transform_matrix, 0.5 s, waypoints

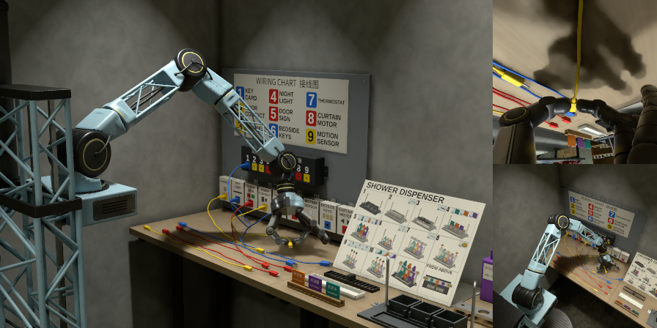R 675 -276 38, -24 -36 -90, 70 -70 9, 7, tips 0 -18 157, 30 117 163, 0 12 159, -30 117 163. Base. Camera -884 -1632 700, 69 70 -18, 71 -70 0
matrix: 0.667 0.705 -0.243 0.675 0.614 -0.704 -0.357 -0.276 -0.422 0.089 -0.902 0.038; gripper: 0.007; thumb: 0.000 -0.018 0.157; index: 0.030 0.117 0.163; middle: 0.000 0.012 0.159; ring: -0.030 0.117 0.163
base: 0.000 0.000 0.000

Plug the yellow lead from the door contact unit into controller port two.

matrix: 0.417 0.908 -0.036 0.677 0.837 -0.399 -0.374 -0.223 -0.354 0.126 -0.927 0.094; gripper: 0.000; thumb: 0.000 -0.007 0.150; index: 0.030 0.101 0.173; middle: 0.000 -0.005 0.149; ring: -0.030 0.101 0.174
